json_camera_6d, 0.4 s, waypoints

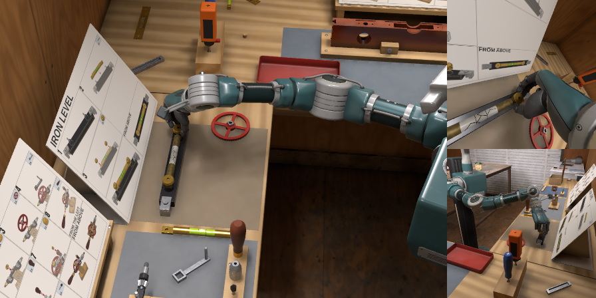R -115 -57 1907, 0 67 74, -56 -61 56, 24, tips 15 26 125, 24 67 126, 7 62 126, -10 40 66, -21 39 60. Base. Camera 1426, -1 -68 -74
{"arm": {"position": [-0.115, -0.057, 1.907], "rotation": [-0.828, 0.417, -0.375, -0.561, -0.610, 0.560], "gripper": 0.024, "thumb": [0.015, 0.026, 0.125], "index": [0.024, 0.067, 0.126], "middle": [0.007, 0.062, 0.126], "ring": [-0.010, 0.040, 0.066], "little": [-0.021, 0.039, 0.060]}, "base": [0.000, 0.000, 0.000]}

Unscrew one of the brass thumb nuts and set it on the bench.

{"arm": {"position": [-0.114, -0.056, 1.907], "rotation": [-0.176, 0.727, -0.663, -0.984, -0.120, 0.130], "gripper": 0.005, "thumb": [0.015, 0.045, 0.120], "index": [0.023, 0.060, 0.123], "middle": [0.005, 0.055, 0.123], "ring": [-0.010, 0.040, 0.062], "little": [-0.020, 0.039, 0.057]}, "base": [0.000, 0.000, 0.000]}
